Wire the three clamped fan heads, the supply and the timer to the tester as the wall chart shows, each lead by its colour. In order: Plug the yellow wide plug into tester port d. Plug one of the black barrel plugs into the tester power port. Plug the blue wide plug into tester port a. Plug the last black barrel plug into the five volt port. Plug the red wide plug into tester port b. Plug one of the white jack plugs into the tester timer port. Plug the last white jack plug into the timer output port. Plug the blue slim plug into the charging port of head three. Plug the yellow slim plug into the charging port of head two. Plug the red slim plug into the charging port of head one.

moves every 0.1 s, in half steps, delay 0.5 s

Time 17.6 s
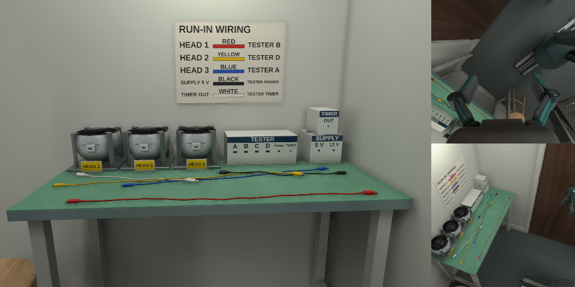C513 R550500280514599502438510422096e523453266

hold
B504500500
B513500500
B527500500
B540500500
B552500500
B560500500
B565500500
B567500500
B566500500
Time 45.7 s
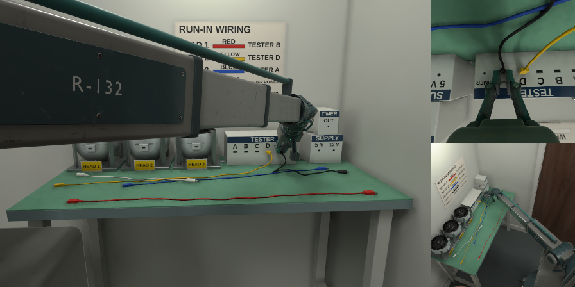C513 R557560493496567574400500494011e546519430

R500502500
R500502496
hold
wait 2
R499500497498500499516
hold
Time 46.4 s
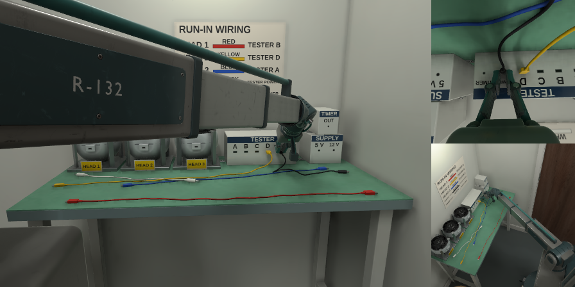C513 R557560494496566575400500495011e545520430

hold
hold
hold
hold
hold
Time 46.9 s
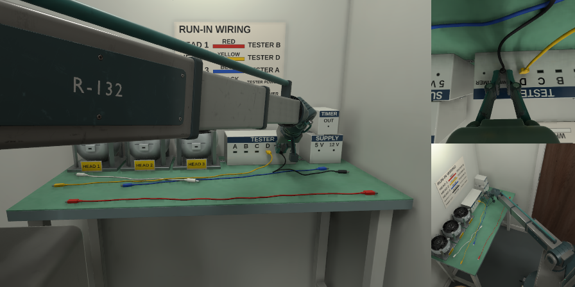C513 R557561493496565576400501495014e545520430

hold
R501486483
R502472466500502500500
R505460454500514500500
R507460455500528500500
R512468464500540500500
R517476472500546500500
R524486480500546500500
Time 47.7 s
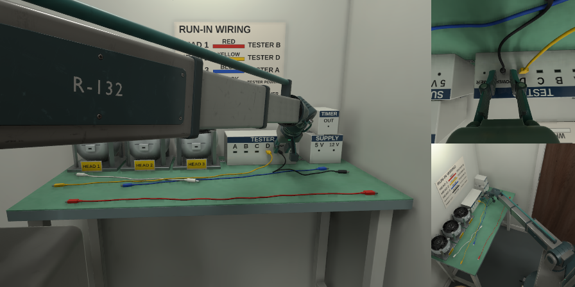C513 R557560492497566575400501495027e545520429

R530494487500546500500
R536502492500548500500
R542506495500548500500
R543508497500548500500
R544510500500548500500
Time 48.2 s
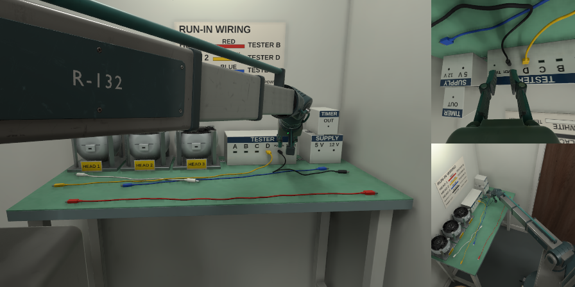C513 R559553484513566574401500517027e539513421

R544510500500548500500
R544510500500548500500
R545510498500548500500
R545510498500548500500
R545510498500548500500
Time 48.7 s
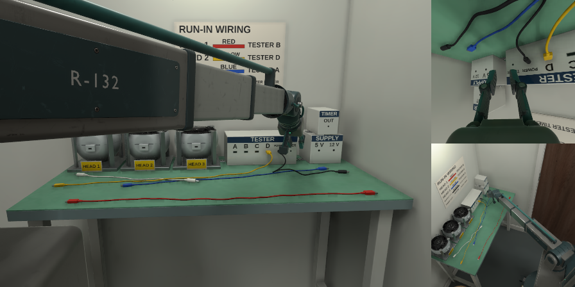C513 R567553483536566566412500548027e534513423

R542510499500548500500
R542508499500548500500
R540508498500546500500
R538508498500540500500
R531510499500534500500
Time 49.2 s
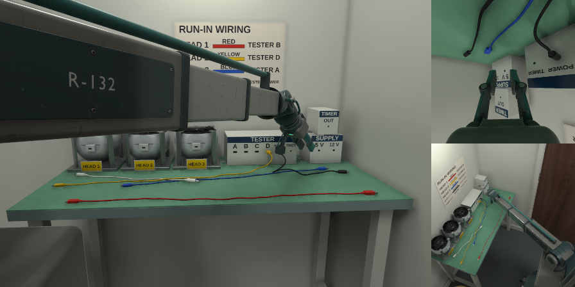C513 R576556482556566550433500575027e532515431

R522510499500526500500
R513508499500520500500
R507506499
hold
hold
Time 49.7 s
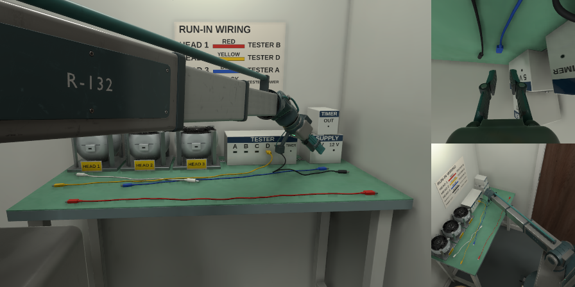C513 R584557482569566530460500592027e533517442

hold
hold
hold
hold
R505520504500506500500
R508542506500512500500
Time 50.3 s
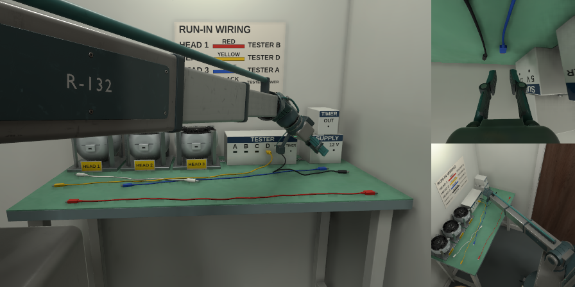C513 R587559482571566522470500596027e535518447

R510562507498514499500
R508566506498512499500
R505556504
R501542503
R500528500
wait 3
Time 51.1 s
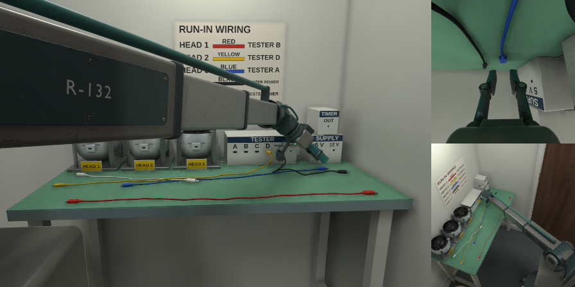C513 R588567483573566517477500597027e535526451

R500500500500500500473
hold
hold
hold
hold
hold
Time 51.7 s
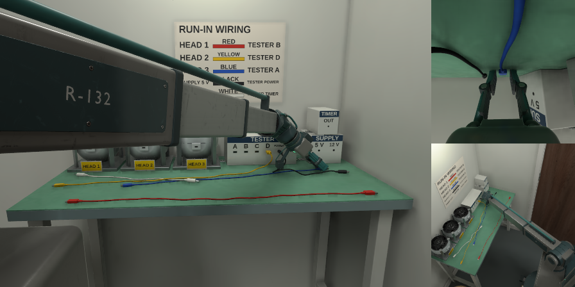C513 R589573483573566516478500598027e535531452

hold
hold
R497476497500498500500
R491454491500494500500
R471438476500482500500
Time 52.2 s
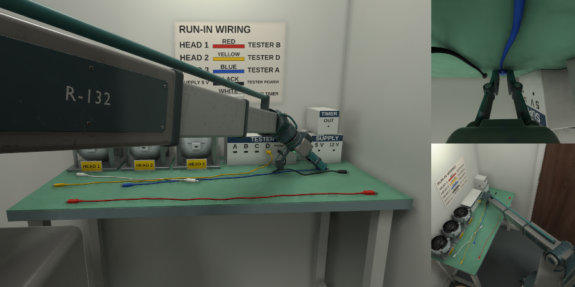C513 R589573483573566516478500598015e535531452

R447442461500468500500
R428454456500458500500
R416462462502452501500
R409474474502450501500
R406482484500450500500
R403488491501450498500
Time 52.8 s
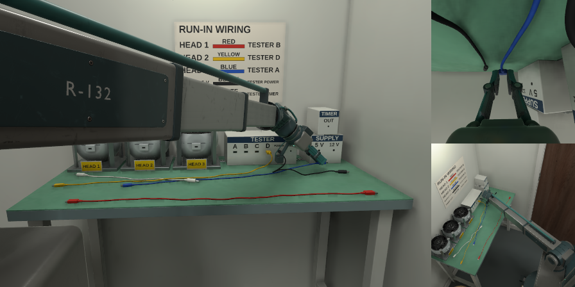C513 R586566481572566520473501596015e534526449

R401492495501450498500
R401494497502450501500
R401494497500450500500
R401492497500450500500
R401492497500450500500
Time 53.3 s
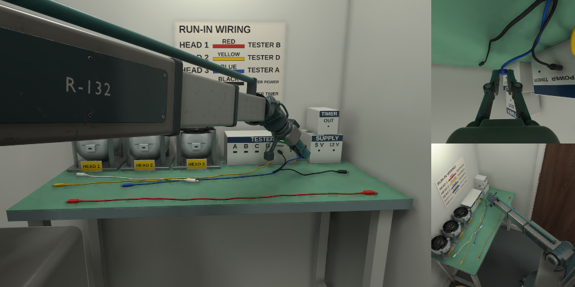C513 R568559475561566543442500582015e523519430

R401492497502450501500
R401494497501450503500
R402494499500450500500
R404498503500450500500
R412504515500450500500
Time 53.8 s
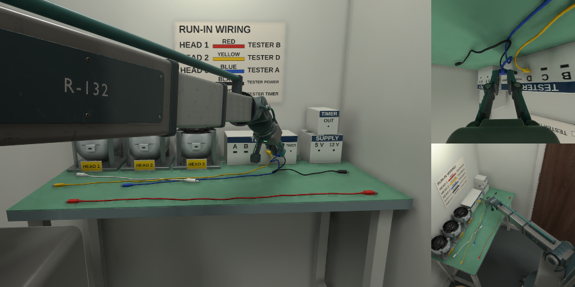C513 R548558474543566562418501557015e513517417

R421514528500450500500
R441524544500454500500
R458530554500460500500
R477530551499470502500
R489526543499478502500
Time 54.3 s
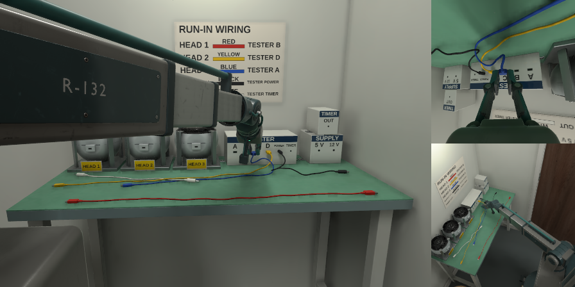C513 R527557474519566573403501525015e506516410

R495518526
R499508513
hold
hold
R500500500
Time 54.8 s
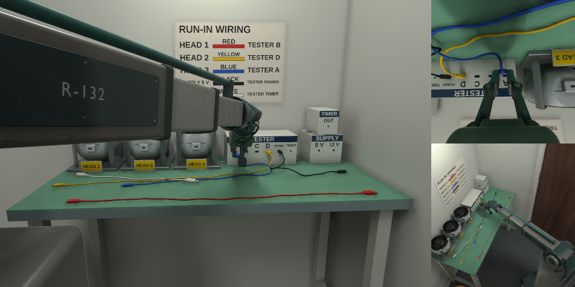C513 R517562483497566575400500496015e508520416

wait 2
R500496504502500501500
R499490506502498501500
R500486509
R500488511502498501500
R500492515
R498496519
R497498521
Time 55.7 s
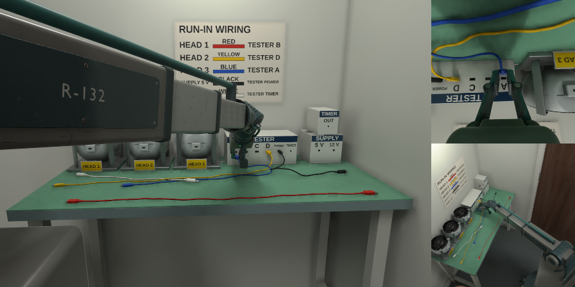C513 R517563485494566575400500493015e510522420

R497500521
R498500519
R499500522
R500500524
R498500528
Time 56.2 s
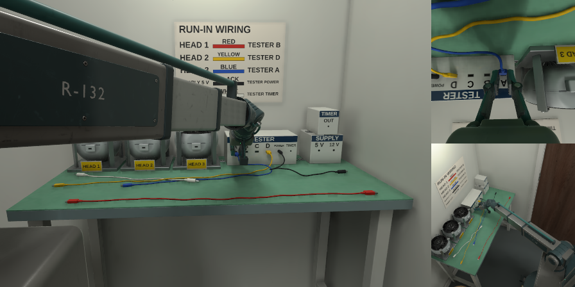C513 R517561488493565576400499492015e510521422

R499500526
hold
hold
R500500511
R499500506
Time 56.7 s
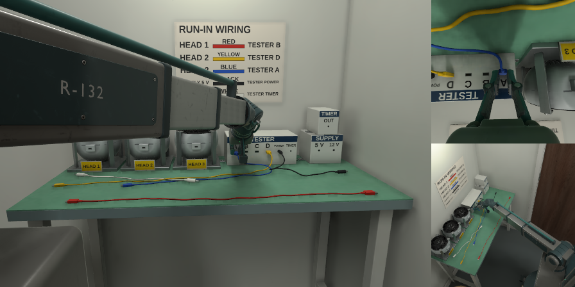C513 R516561490493566575400499491015e510520425

R500500500
R500500496
R500500496
hold
hold
R500500496500500500512
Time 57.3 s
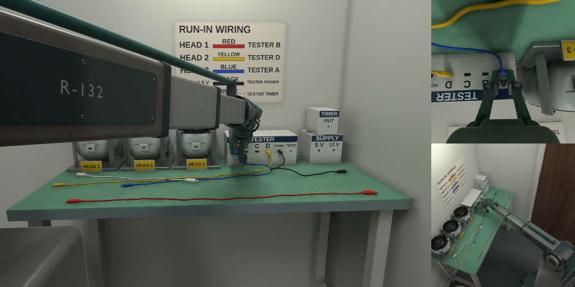C513 R516561492493566575400499492015e510520426

hold
hold
hold
hold
hold
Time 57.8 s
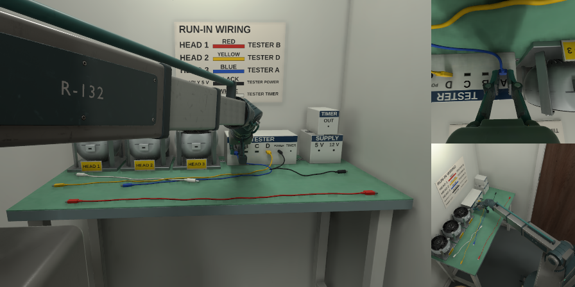C513 R516561491493565576400500492015e510521426

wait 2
R503484484
R511470466500504500500
R536462450500516500500
R562464449500530500500
R585472453500540500500
R593478459500546500500
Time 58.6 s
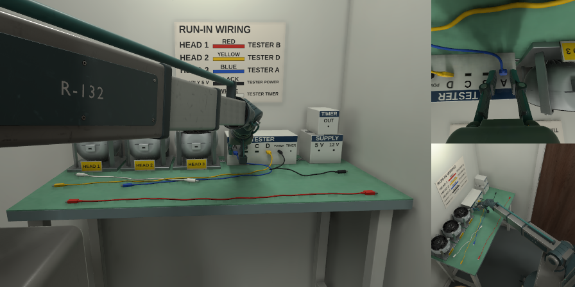C513 R516561491494565576400500492027e510521425

R593482465500548500500
R591486473498550499500
R587492482498550499500
R584498490498550499500
R579502496498548499500
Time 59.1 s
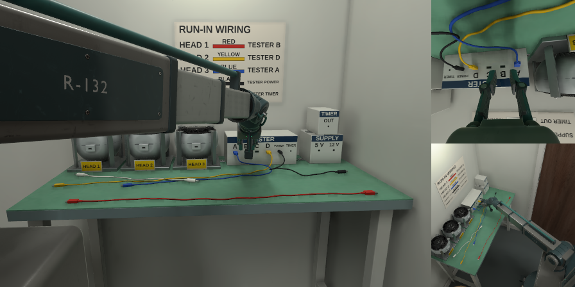C513 R527554482506565576400499508027e512515417

R577506500500548500500
R574506501500550500500
R573508502500550500500
R573508502498550499500
R573508502498550499500
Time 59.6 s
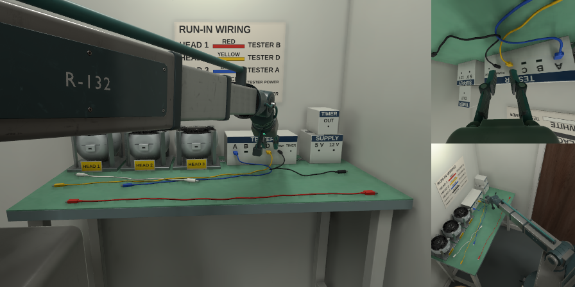C513 R545552477531566569409499542027e515513415

R573508502498550499500
R574508501500550500500
R580508499500550500500
R588510496500550500500
R596512491500548500500
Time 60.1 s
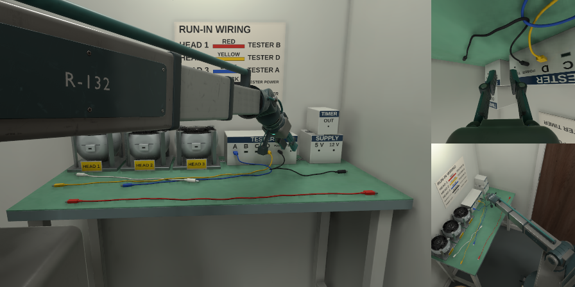C513 R560554477552566554428500570027e519514423

R605514486500546500500
R602514483500542500500
R596514482500536500500
R577510484498528499500
R556508488498520499500
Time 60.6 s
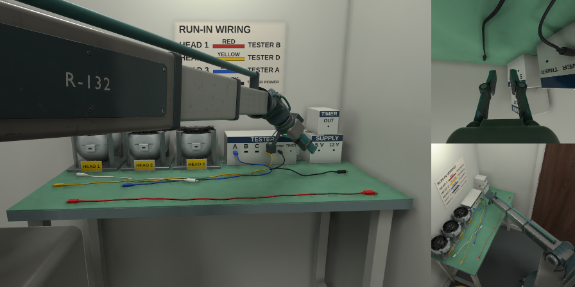C513 R577556477568566532457500590027e526515435

R532504492
R515502496500506500500
hold
hold
hold
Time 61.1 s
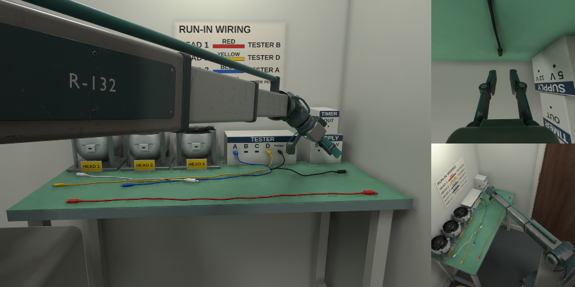C513 R596558474574566513482500598027e541518444

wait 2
R505520502500498500500
R511542505
R513562506500496500500
R511568505
R505558502
R502544501
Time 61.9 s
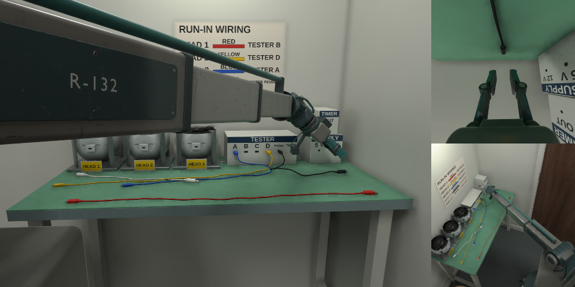C513 R599559473574566510486500599027e544518446

R500528500
hold
hold
hold
R500500500500500500473
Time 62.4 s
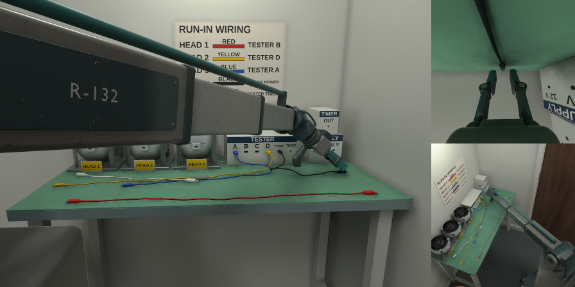C513 R601570474574566512484500599027e546528446

hold
hold
hold
hold
hold
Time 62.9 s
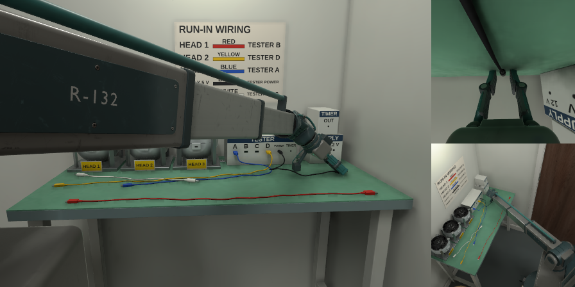C513 R601573474574566512484500599027e546531446

hold
hold
R500476500500498500500
R499456502500492500500
R499446502500480500500
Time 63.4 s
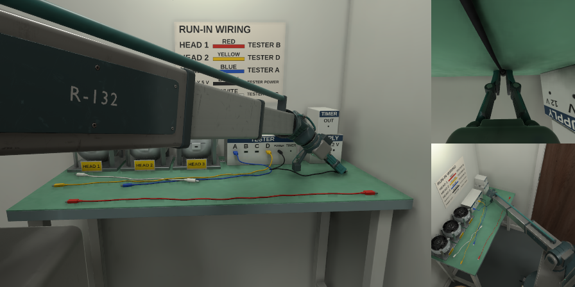C513 R601573474574566512484500599011e546531446

R499456502500466500500
R498470504500456500500
R498476505501450498500
R497480507503450499500
R496486509502450501500
R492492512502450501500
R491498516500448500500
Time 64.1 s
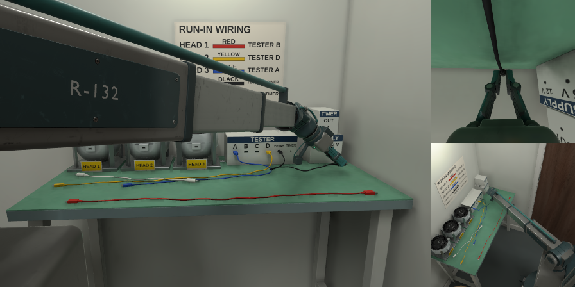C513 R601566474573566518476500597011e547525443

R491502516500448500500
R490504517500448500500
R490504517500448500500
R488502517501448498500
R487502518500448500500
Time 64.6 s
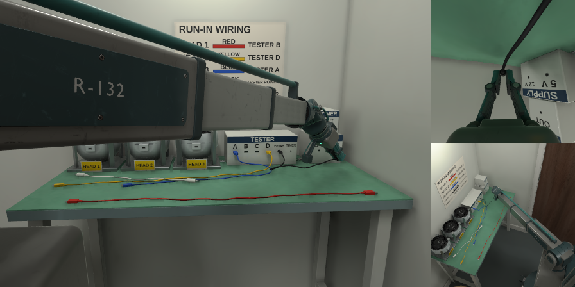C513 R600562476562566542444500583011e551521431

R488504517500450500500
R489504519500448500500
R487504523502448501500
R490502526502448501500
R492500527502450501500
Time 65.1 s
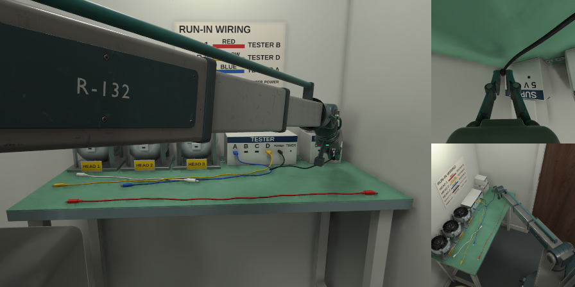C513 R598563479543566562418500557011e559522424

R493500530500454500500
R494500528500460500500
R496500523500470500500
R497500516500478500500
hold
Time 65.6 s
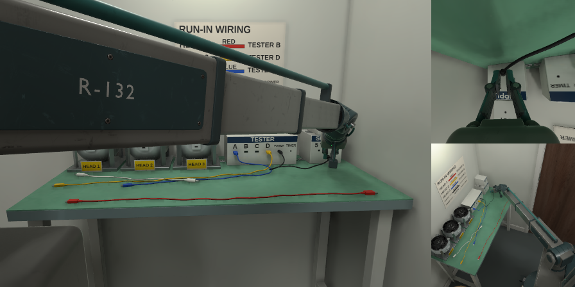C513 R596563483518566573403500524011e569523423

R500500504500494500500
hold
hold
hold
hold
